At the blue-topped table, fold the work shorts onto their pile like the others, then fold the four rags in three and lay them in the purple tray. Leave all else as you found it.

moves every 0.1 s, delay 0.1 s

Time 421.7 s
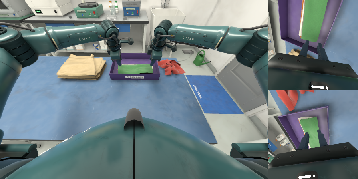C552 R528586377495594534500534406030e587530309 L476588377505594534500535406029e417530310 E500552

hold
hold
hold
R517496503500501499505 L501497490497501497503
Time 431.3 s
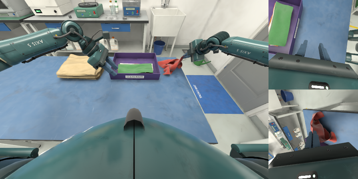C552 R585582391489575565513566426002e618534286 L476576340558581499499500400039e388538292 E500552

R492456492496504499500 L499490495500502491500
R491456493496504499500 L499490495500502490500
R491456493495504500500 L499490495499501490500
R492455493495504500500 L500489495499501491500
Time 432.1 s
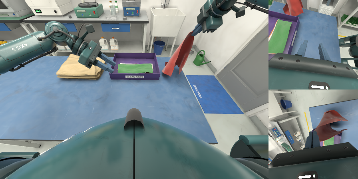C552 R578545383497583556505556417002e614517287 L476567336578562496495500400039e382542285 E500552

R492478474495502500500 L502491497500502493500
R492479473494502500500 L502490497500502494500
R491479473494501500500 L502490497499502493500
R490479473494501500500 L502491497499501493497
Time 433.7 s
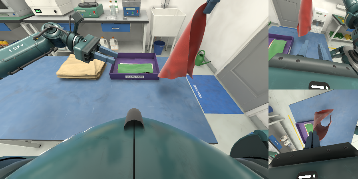C552 R555517341499596528500528404002e607499283 L482552332593533488487500401033e381546283 E500552

R471498483495499501500 L509494498500501498500
R471498484496499501500 L509493498500501498497
R472499484496500501500 L508493498500501498500
R472498483495500502500 L509493497499501498500
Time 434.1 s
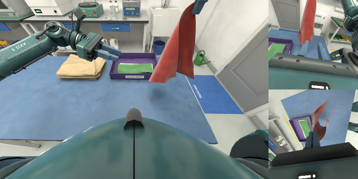C552 R543516334497598522500522402002e602495286 L486549331594530487486500401030e383547285 E500552

R472498483495500502500 L509493498499500498500
R474498485496500501500 L508494498500500498500
R483499491497500501500 L505496499
L502498500500500499500
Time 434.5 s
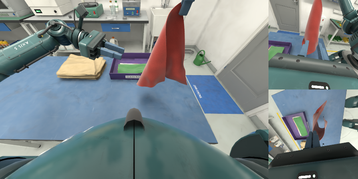C552 R532515328496599516500516401002e596492288 L489546330595527486485500401030e384547287 E500552

R500500500 L500500500
hold
hold
hold
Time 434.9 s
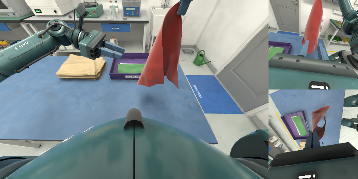C552 R531515327495599515500515401002e595492289 L490546330595527486486500401030e384547287 E500552

hold
hold
hold
hold
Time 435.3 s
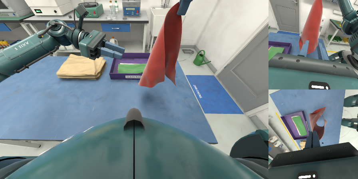C552 R531515327495599515500515401002e595492289 L490546330595527486486500401030e384547287 E500552

hold
hold
hold
hold
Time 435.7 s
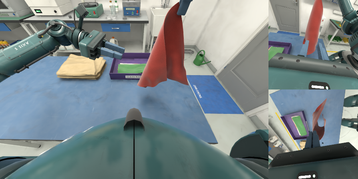C552 R531515327495599515500515401002e595492289 L490546330595527486486500401030e384547287 E500552

hold
hold
hold
hold
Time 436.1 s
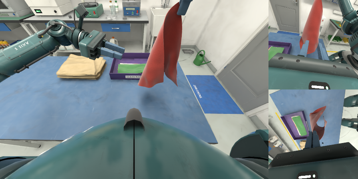C552 R531515327495599515500515401002e595492289 L490546330595527486486500401030e384547287 E500552

hold
hold
hold
hold
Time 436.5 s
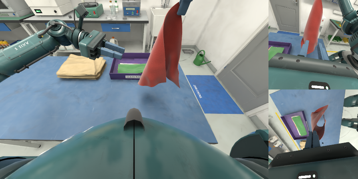C552 R531515327495599515500515401002e595492289 L490546330595527486486500401030e384547287 E500552

hold
hold
hold
hold
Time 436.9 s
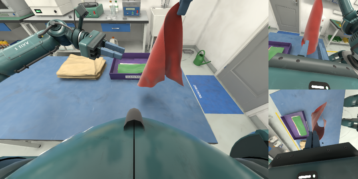C552 R531515327495599515500515401002e595492289 L490546330595527486486500401030e384547287 E500552

hold
hold
hold
hold
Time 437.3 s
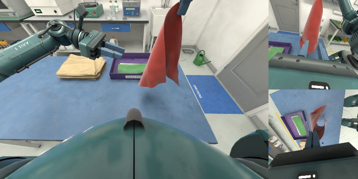C552 R531515327495599515500515401002e595492289 L490546330595527486486500401030e384547287 E500552

hold
hold
hold
hold
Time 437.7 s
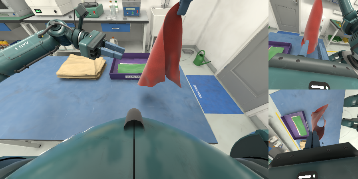C552 R531515327495599515500515401002e595492289 L490546330595527486486500401030e384547287 E500552

hold
hold
hold
hold
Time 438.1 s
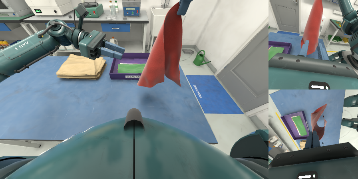C552 R531515327495599515500515401002e595492289 L490546330595527486486500401030e384547287 E500552

hold
hold
hold
hold
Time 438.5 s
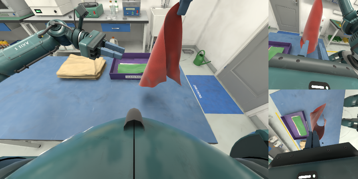C552 R531515327495599515500515401002e595492289 L490546330595527486486500401030e384547287 E500552

hold
hold
hold
hold
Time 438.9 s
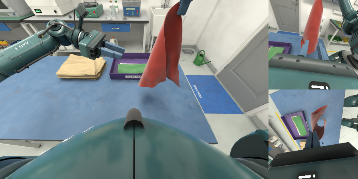C552 R531515327495599515500515401002e595492289 L490546330595527486486500401030e384547287 E500552

hold
hold
hold
hold
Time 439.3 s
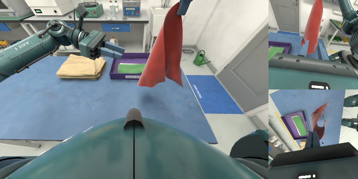C552 R531515327495599515500515401002e595492289 L490546330595527486486500401030e384547287 E500552

hold
hold
hold
hold
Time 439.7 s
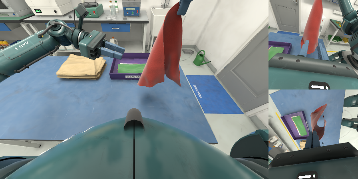C552 R531515327495599515500515401002e595492289 L490546330595527486486500401030e384547287 E500552

hold
hold
hold
hold
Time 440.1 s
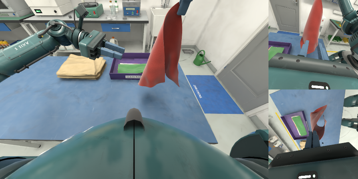C552 R531515327495599515500515401002e595492289 L490546330595527486486500401030e384547287 E500552

hold
hold
hold
hold
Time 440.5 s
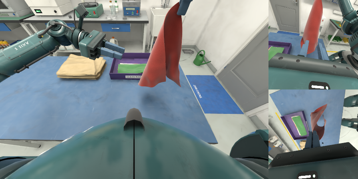C552 R531515327495599515500515401002e595492289 L490546330595527486486500401030e384547287 E500552

hold
hold
hold
hold
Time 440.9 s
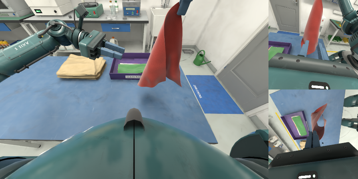C552 R531515327495599515500515401002e595492289 L490546330595527486486500401030e384547287 E500552

hold
hold
hold
hold
hold
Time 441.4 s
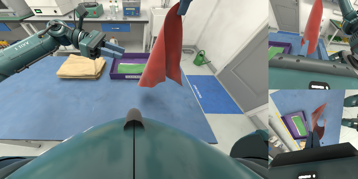C552 R531515327495599515500515401002e595492289 L490546330595527486486500401030e384547287 E500552

hold
hold
hold
hold
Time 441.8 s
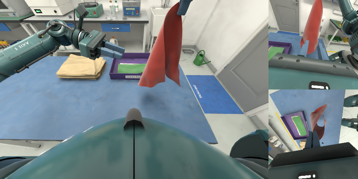C552 R531515327495599515500515401002e595492289 L490546330595527486486500401030e384547287 E500552

hold
hold
R500502502500503496500e493490496 L501506499500497500500
R501504505499507492500e486483494 L502512499500494500500
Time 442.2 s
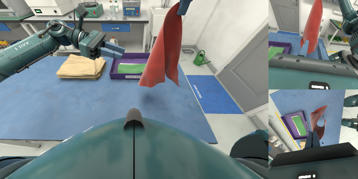C552 R531515327495599515500515401002e595492289 L490546330595527486486500401030e384547287 E500552

R501504506499509490500e482481494 L502516498500493500500
R502504507499509490500e481483495 L502516498500493500500
R503504507499509491500e480484495 L503515498500493500500
R503504506499509491500e479485495 L502515497500492500500
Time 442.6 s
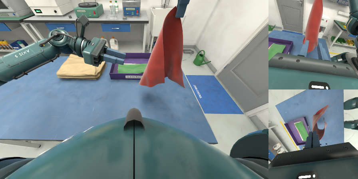C552 R532517330509599513490514401002e588485286 L491552329596527495495500400030e382548283 E500552

R502504506499509491500e478486495 L502515497500492500500
R502504506499509490500e476488497 L502515498500493500503
R502504507499509490500e477492501 L503515498500493500500
R502504507499509491500 L502515498500492500500
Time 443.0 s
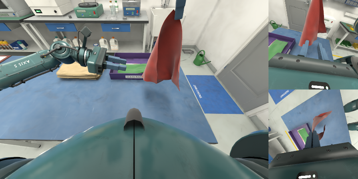C552 R532519333524597509479514403002e579479285 L492558328596527506506500400030e379549280 E500552

R502504506499509491500 L502515497500492500500
R502505506499509490500 L502515497500493500500
R502505507499509490500 L502515498500493500500
R502504507499509490500 L503516498499493500500
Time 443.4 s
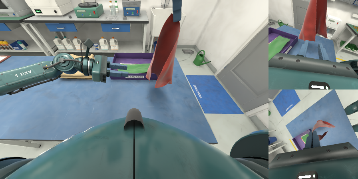C552 R533521335538592503468516406002e570478287 L492565327595527517517500401033e377550277 E500552

R502504506499509491500 L503515498500493500500
R502504506499508491500e478503505 L502515498500493500500
R502504505499507492500e478500501 L502513498500493500500
R501503504499506493500e478499499 L503511498500495500500
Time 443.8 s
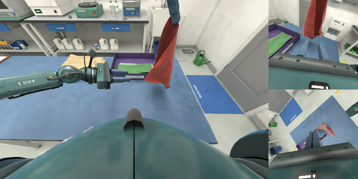C552 R534523338550586495459519411002e561480290 L494572326593527526527500404033e377548277 E500552

R501502504500506494500e478499499 L503509497500496500503
R502503505500507493500e474500498 L502512497499495500500
R502504506499508492500e470502498 L500513499500493500500e515461518
R501502504499505494500e477502499 L499512500500494501500e509483511
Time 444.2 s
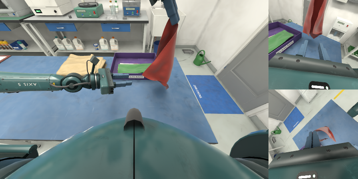C552 R535524340558580489452523415002e551479290 L495576325591526533535500406036e380533282 E500552

R499500502500502497500
R500500500
hold
hold
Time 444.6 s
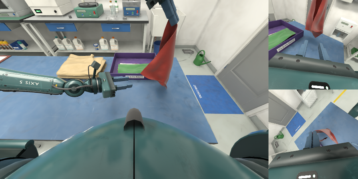C552 R535525341562577485450525417002e545480289 L495579325589526538540500408036e382529285 E500552

hold
hold
hold
hold
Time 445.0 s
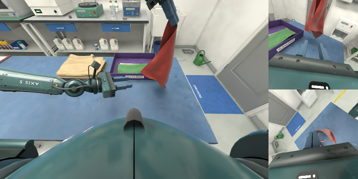C552 R535525341562577485450525417002e545480289 L495579325589527538539500408036e382529285 E500552

hold
hold
hold
hold
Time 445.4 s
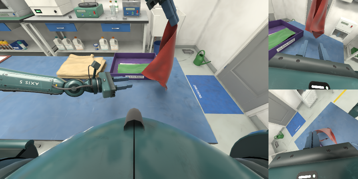C552 R535525341562577485450525417002e545480289 L495579325589527538539500408036e382529285 E500552

hold
hold
hold
hold
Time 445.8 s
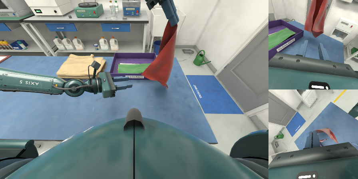C552 R535525341562577485450525417002e545480289 L495579325589527538539500408036e382529285 E500552

hold
hold
hold
hold
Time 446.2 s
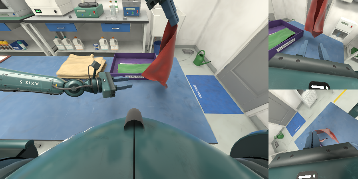C552 R535525341562577485450525417002e545480289 L495579325589527538539500408036e382529285 E500552

hold
hold
hold
hold
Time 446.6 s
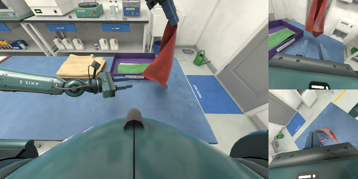C552 R535525341562577485450525417002e545480289 L495579325589527538539500408036e382529285 E500552

hold
hold
hold
hold
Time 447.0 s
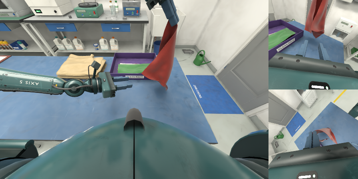C552 R535525341562577485450525417002e545480289 L495579325589527538539500408036e382529285 E500552

hold
hold
hold
hold
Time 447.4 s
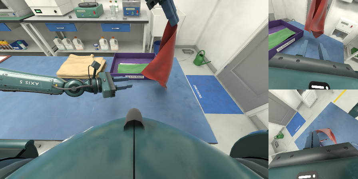C552 R535525341562577485450525417002e545480289 L495579325589527538539500408036e382529285 E500552

hold
hold
hold
hold
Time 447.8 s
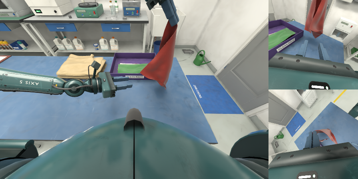C552 R535525341562577485450525417002e545480289 L495579325589527538539500408036e382529285 E500552

hold
hold
hold
hold
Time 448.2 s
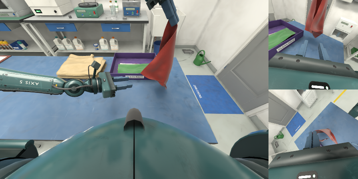C552 R535525341562577485450525417002e545480289 L495579325589527538539500408036e382529285 E500552

hold
hold
hold
hold
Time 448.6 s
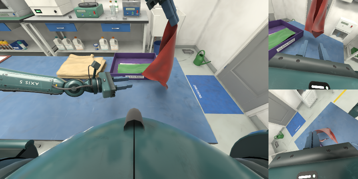C552 R535525341562577485450525417002e545480289 L495579325589527538539500408036e382529285 E500552

hold
hold
hold
L510504507502500495500
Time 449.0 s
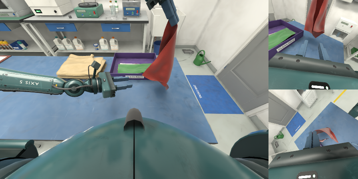C552 R535525341562577485450525417002e545480289 L495579325589527538539500408036e382529285 E500552

L519509515504499490500
L523512518505498488500e518535521
L523510517505498488500e522530521
L523506514503499492500
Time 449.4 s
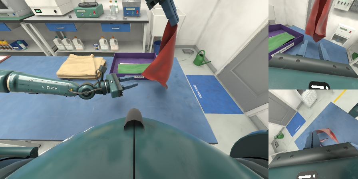C552 R535525341562577485450525417002e545480289 L502582330591513540541500409036e387539291 E500552

L522503511
L522501510
L522501509
L522501509
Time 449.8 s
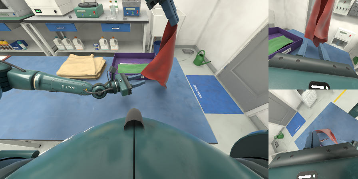C552 R535525341562577485450525417002e545480289 L512584336591507541541500409036e396545299 E500552

L520501509
L513501506
hold
hold
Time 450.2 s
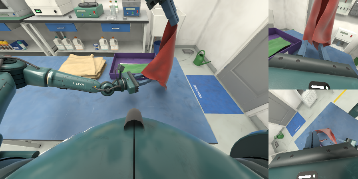C552 R535525341562577485450525417002e545480289 L519584339591508541541500409036e403546303 E500552

hold
hold
hold
hold
hold
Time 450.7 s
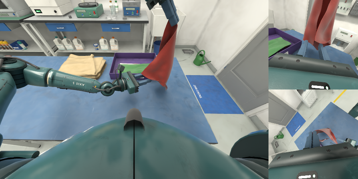C552 R535525341562577485450525417002e545480289 L519584339591508541541500409036e403546303 E500552

hold
hold
hold
hold
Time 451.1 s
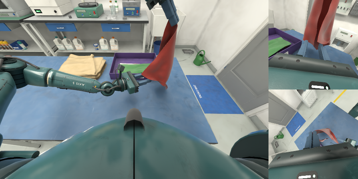C552 R535525341562577485450525417002e545480289 L519584339591508541541500409036e403546303 E500552

hold
L507501504e508498505
L513502507
L517503509
L516503509
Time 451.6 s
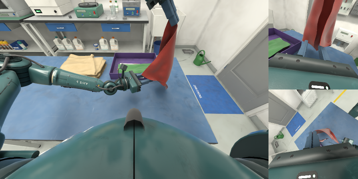C552 R535525341562577485450525417002e545480289 L522585341591508541541500409036e406546305 E500552

L516503509
L515503508
L510502505
hold
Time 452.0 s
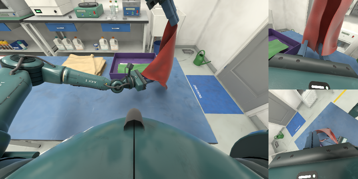C552 R535525341562577485450525417002e545480289 L529586344591507541541500409036e413548308 E500552

hold
L499500500500500500463
hold
L500500500
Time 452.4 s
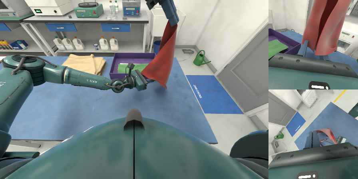C552 R535525341562577485450525417002e545480289 L529586344591507541541500409031e414548308 E500552

hold
hold
hold
hold
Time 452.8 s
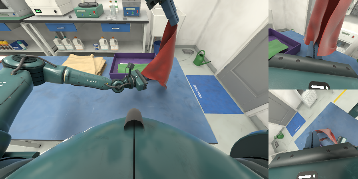C552 R535525341562577485450525417002e545480289 L529586344591507541541500409002e414548308 E500552

hold
hold
hold
hold
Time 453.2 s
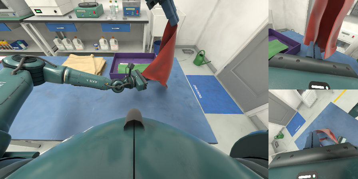C552 R535525341562577485450525417002e545480289 L529586344591507541541500409002e414548308 E500552

hold
hold
hold
hold
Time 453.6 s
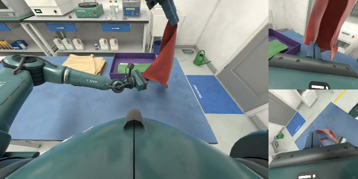C552 R535525341562577485450525417002e545480289 L529586344591507541541500409002e414548308 E500552

hold
hold
Le498506498
Le495515495
